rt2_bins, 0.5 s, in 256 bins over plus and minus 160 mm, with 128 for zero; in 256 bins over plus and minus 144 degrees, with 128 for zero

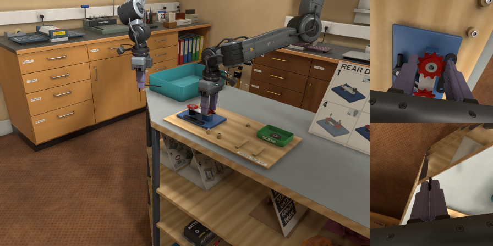R 490 -225 992, 0 0 -100, -85 -52 0, 4. L 381 43 936, 0 0 -100, 100 -1 0, 44. Base. Camera 1254 641 1409, -69 -56 -46, -65 76 4

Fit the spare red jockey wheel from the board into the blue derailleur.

0 128 128 128 128 128 128 255 128 128 123 128 128 128 174 128 128 128
